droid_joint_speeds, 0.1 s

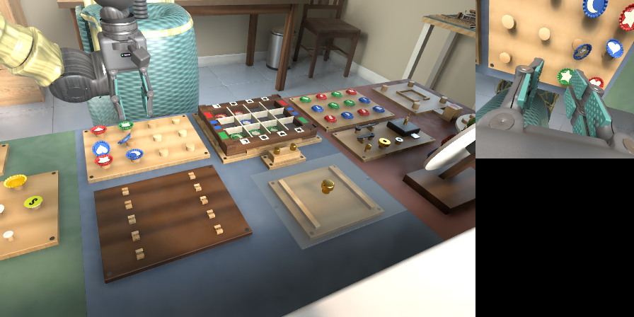R joints 155 42 61 130 -42 -78 71, 436 -99 62, 0 1 -100, 0 -100 -1, 43. Torso joints 205. Camera 1049 -156 381, -70 37 -61, 41 91 7

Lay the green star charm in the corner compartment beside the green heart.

[-0.08, 0.19, 0.08, 0.07, -0.10, -0.12, 0.04, 0.62, 0.014]
